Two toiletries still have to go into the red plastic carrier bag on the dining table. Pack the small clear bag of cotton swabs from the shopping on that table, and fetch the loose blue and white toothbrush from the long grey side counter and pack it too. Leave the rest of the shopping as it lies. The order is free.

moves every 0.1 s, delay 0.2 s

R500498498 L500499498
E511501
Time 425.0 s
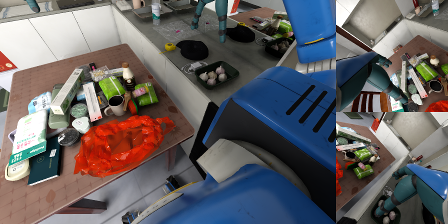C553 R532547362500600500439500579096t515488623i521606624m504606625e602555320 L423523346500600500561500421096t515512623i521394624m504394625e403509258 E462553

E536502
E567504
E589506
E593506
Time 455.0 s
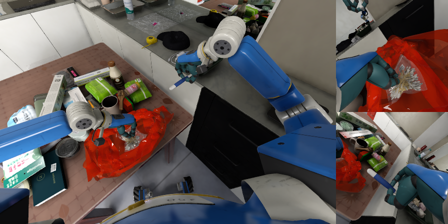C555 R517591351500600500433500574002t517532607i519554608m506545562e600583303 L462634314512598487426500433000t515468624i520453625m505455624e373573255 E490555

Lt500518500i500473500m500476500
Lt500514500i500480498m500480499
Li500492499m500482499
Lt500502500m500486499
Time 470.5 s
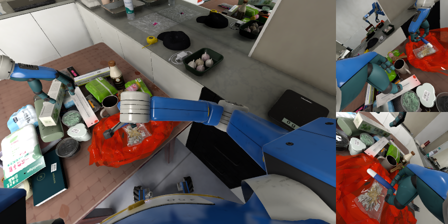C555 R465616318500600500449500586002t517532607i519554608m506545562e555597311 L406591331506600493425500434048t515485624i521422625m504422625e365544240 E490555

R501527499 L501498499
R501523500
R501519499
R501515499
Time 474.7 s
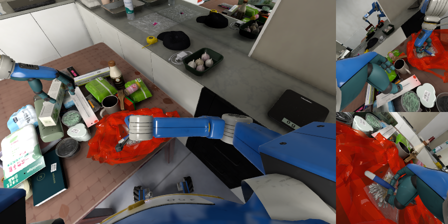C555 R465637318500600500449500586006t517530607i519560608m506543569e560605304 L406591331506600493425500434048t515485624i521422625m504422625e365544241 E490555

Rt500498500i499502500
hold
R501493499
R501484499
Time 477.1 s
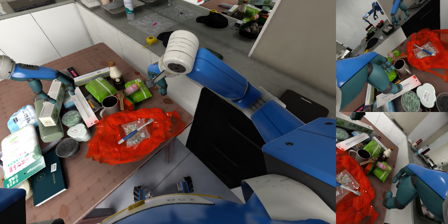C555 R491592340500600500449500586018t517524606i517570608m506544575e576586315 L406591331506600493425500434048t515485624i521422625m504422625e365544240 E490555

hold
hold
hold
hold
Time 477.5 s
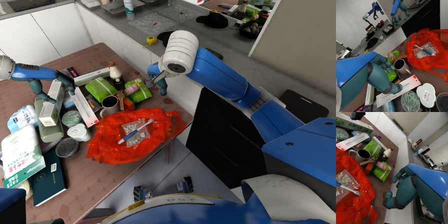C555 R491592340500600500449500586018t517524606i517570608m506544575e576586315 L406591331506600493425500434048t515485624i521422625m504422625e365544240 E490555

hold
hold
hold
hold
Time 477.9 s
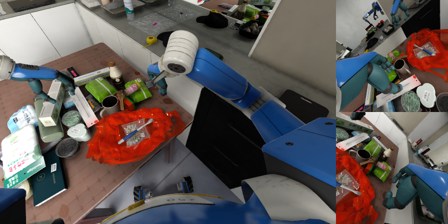C555 R491592340500600500449500586018t517524606i517570608m506544575e576586315 L406591331506600493425500434048t515485624i521422625m504422625e365544240 E490555

hold
hold
hold
hold
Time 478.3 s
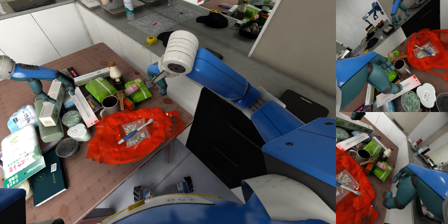C555 R491592340500600500449500586018t517524606i517570608m506544575e576586315 L406591331506600493425500434048t515485624i521422625m504422625e365544240 E490555

hold
hold
hold
hold
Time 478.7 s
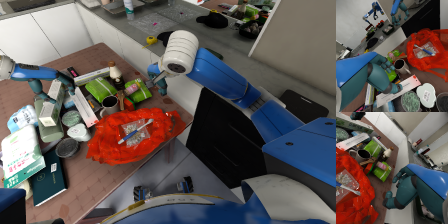C555 R491592340500600500449500586018t517524606i517570608m506544575e576586315 L406591331506600493425500434048t515485624i521422625m504422625e365544240 E490555

hold
hold
hold
hold
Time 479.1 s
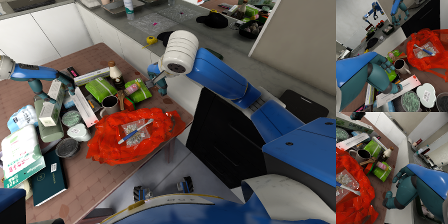C555 R491592340500600500449500586018t517524606i517570608m506544575e576586315 L406591331506600493425500434048t515485624i521422625m504422625e365544240 E490555

hold
hold
hold
hold
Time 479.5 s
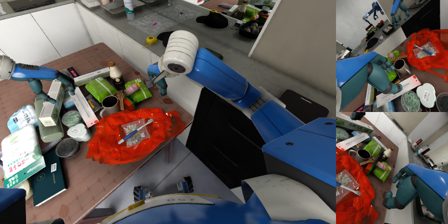C555 R491592340500600500449500586018t517524606i517570608m506544575e576586315 L406591331506600493425500434048t515485624i521422625m504422625e365544240 E490555

hold
hold
hold
hold
hold
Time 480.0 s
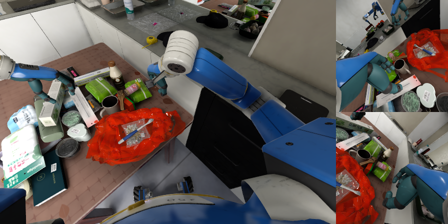C555 R491592340500600500449500586018t517524606i517570608m506544575e576586315 L406591331506600493425500434048t515485624i521422625m504422625e365544240 E490555

hold
hold
hold
hold
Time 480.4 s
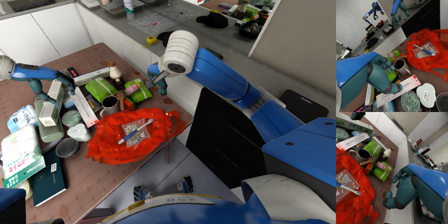C555 R491592340500600500449500586018t517524606i517570608m506544575e576586315 L406591331506600493425500434048t515485624i521422625m504422625e365544240 E490555

hold
hold
hold
hold
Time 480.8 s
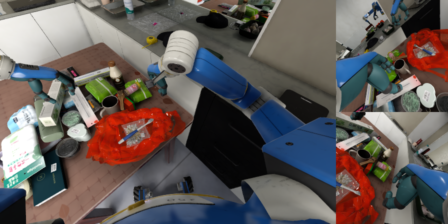C555 R491592340500600500449500586018t517524606i517570608m506544575e576586315 L406591331506600493425500434048t515485624i521422625m504422625e365544240 E490555

hold
hold
hold
hold
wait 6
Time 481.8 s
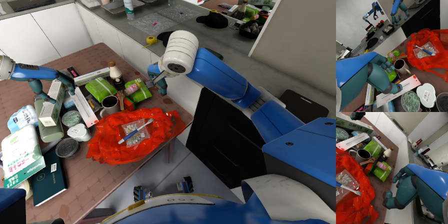C555 R491592340500600500449500586018t517524606i517570608m506544575e576586315 L406591331506600493425500434048t515485624i521422625m504422625e365544240 E490555

hold
hold
hold
hold
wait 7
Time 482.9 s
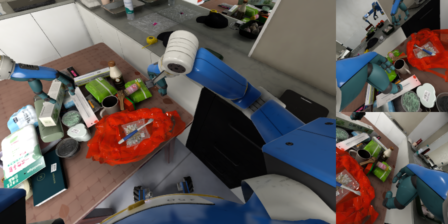C555 R491592340500600500449500586018t517524606i517570608m506544575e576586315 L406591331506600493425500434048t515485624i521422625m504422625e365544240 E490555

hold
hold
hold
hold
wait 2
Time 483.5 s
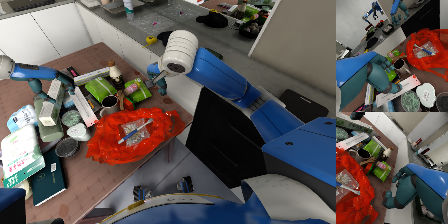C555 R491592340500600500449500586018t517524606i517570608m506544575e576586315 L406591331506600493425500434048t515485624i521422625m504422625e365544240 E490555

hold
hold
hold
hold
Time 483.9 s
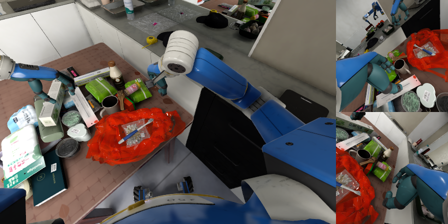C555 R491592340500600500449500586018t517524606i517570608m506544575e576586315 L406591331506600493425500434048t515485624i521422625m504422625e365544240 E490555

hold
hold
hold
hold
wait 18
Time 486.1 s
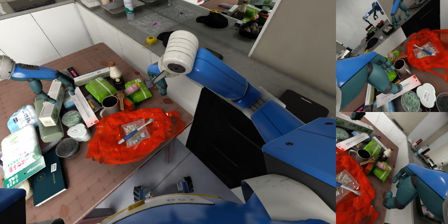C555 R491592340500600500449500586018t517524606i517570608m506544575e576586315 L406591331506600493425500434048t515485624i521422625m504422625e365544240 E490555

hold
hold
hold
hold
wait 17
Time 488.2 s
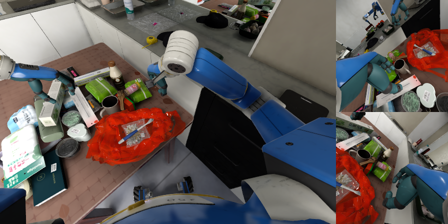C555 R491592340500600500449500586018t517524606i517570608m506544575e576586315 L406591331506600493425500434048t515485624i521422625m504422625e365544240 E490555

hold
hold
hold
hold
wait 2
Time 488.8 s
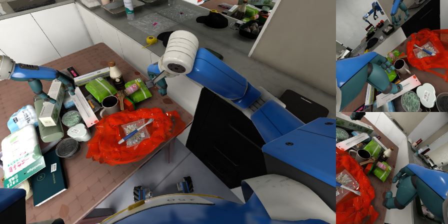C555 R491592340500600500449500586018t517524606i517570608m506544575e576586315 L406591331506600493425500434048t515485624i521422625m504422625e365544240 E490555

hold
hold
hold
hold
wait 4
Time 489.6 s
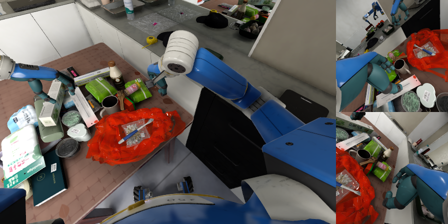C555 R491592340500600500449500586018t517524606i517570608m506544575e576586315 L406591331506600493425500434048t515485624i521422625m504422625e365544240 E490555

hold
hold
hold
hold
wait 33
done
